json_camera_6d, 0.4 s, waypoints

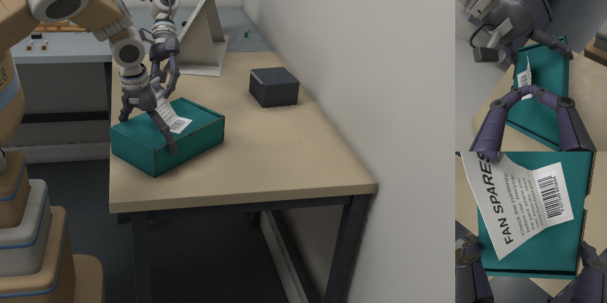R -183 -33 1154, 8 76 65, 77 37 -53, 126, tips 0 -84 140, 0 83 140. L -152 -140 1195, 3 96 -27, -76 19 62, 0, tips 0 5 144, 0 -6 146. Base. Camera 636, 5 -85 -52
{"right": {"position": [-0.183, -0.033, 1.154], "rotation": [0.639, -0.539, 0.549, 0.765, 0.369, -0.528], "gripper": 0.126, "thumb": [0.000, -0.084, 0.140], "index": [0.000, 0.083, 0.140]}, "left": {"position": [-0.152, -0.140, 1.195], "rotation": [-0.650, -0.184, -0.737, -0.759, 0.194, 0.621], "gripper": 0.000, "thumb": [0.000, 0.005, 0.144], "index": [0.000, -0.006, 0.146]}, "base": [0.000, 0.000, 0.000]}

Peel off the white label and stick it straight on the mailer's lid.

{"right": {"position": [-0.182, -0.032, 1.155], "rotation": [0.643, -0.537, 0.546, 0.761, 0.372, -0.531], "gripper": 0.126, "thumb": [0.000, -0.076, 0.143], "index": [0.000, 0.072, 0.146]}, "left": {"position": [-0.152, -0.145, 1.192], "rotation": [-0.643, -0.186, -0.743, -0.763, 0.236, 0.601], "gripper": 0.000, "thumb": [0.000, -0.013, 0.134], "index": [0.000, 0.023, 0.128]}, "base": [0.000, 0.000, 0.000]}
